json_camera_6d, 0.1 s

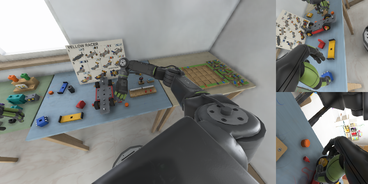R -126 35 634, -46 66 60, 28 75 -60, 17, tips 17 23 107, 18 67 108, 6 43 75, -10 40 66, -22 39 59. L -555 138 406, -1 62 78, -73 53 -43, 45, tips 15 -17 124, 23 -77 126, 6 -77 125, -10 -40 66, -21 -39 59. Base. Camera 583, 0 -62 -78
{"right": {"position": [-0.126, 0.035, 0.634], "rotation": [0.841, 0.108, 0.530, 0.283, 0.747, -0.601], "gripper": 0.017, "thumb": [0.017, 0.023, 0.107], "index": [0.018, 0.067, 0.108], "middle": [0.006, 0.043, 0.075], "ring": [-0.010, 0.040, 0.066], "little": [-0.022, 0.039, 0.059]}, "left": {"position": [-0.555, 0.138, 0.406], "rotation": [0.685, 0.577, -0.444, -0.728, 0.531, -0.434], "gripper": 0.045, "thumb": [0.015, -0.017, 0.124], "index": [0.023, -0.077, 0.126], "middle": [0.006, -0.077, 0.125], "ring": [-0.010, -0.040, 0.066], "little": [-0.021, -0.039, 0.059]}, "base": [0.000, 0.000, 0.000]}

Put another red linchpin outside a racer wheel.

{"right": {"position": [-0.128, 0.043, 0.642], "rotation": [0.830, 0.098, 0.549, 0.304, 0.746, -0.593], "gripper": 0.014, "thumb": [0.017, 0.026, 0.107], "index": [0.018, 0.066, 0.108], "middle": [0.006, 0.043, 0.075], "ring": [-0.010, 0.040, 0.067], "little": [-0.021, 0.039, 0.059]}, "left": {"position": [-0.555, 0.138, 0.406], "rotation": [0.685, 0.576, -0.445, -0.728, 0.531, -0.434], "gripper": 0.045, "thumb": [0.015, -0.017, 0.125], "index": [0.023, -0.076, 0.126], "middle": [0.006, -0.076, 0.125], "ring": [-0.010, -0.040, 0.066], "little": [-0.021, -0.039, 0.060]}, "base": [0.000, 0.000, 0.000]}
